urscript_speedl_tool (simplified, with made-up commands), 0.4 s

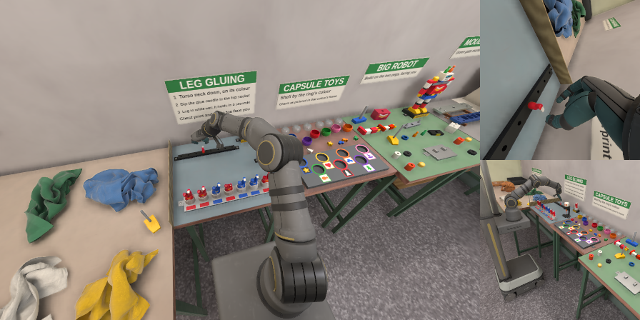R -180 567 617, -2 88 47, -100 0 -6, 17, tips 13 18 104, 12 60 105, 6 36 63. Base. Head -15 48. Camera 1442, 0 74 67, 100 0 0

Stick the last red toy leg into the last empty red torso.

speedl(in_tool([0.030, -0.003, 0.056, -0.08, 0.00, -0.10]), a=5)
rq_move(229)
set_thumb([0.000, 0.007, 0.000])
set_index([0.000, -0.005, 0.000])
set_middle([0.000, 0.003, 0.001])
set_base([0.000, 0.000, 0.000])
set_head([0.00, 0.00])
